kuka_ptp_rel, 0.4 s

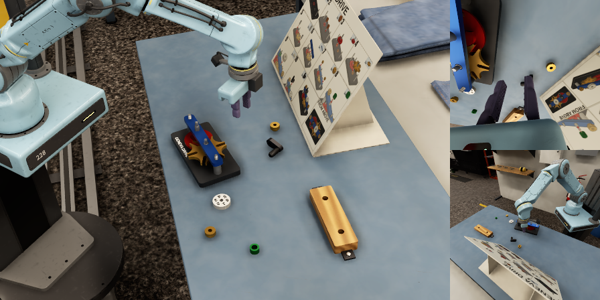R joints -12 49 20 74 -36 71 16, 631 242 107, -1 0 -100, 3 100 0, 32. Torso joints 536. Camera 1344 -786 1064, -46 60 -66, 83 56 -7

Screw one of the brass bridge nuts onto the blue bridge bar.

PTP_REL {A1 -6.12, A2 10.80, A3 1.74, A4 -19.98, A5 -7.11, A6 11.27, A7 -23.41}
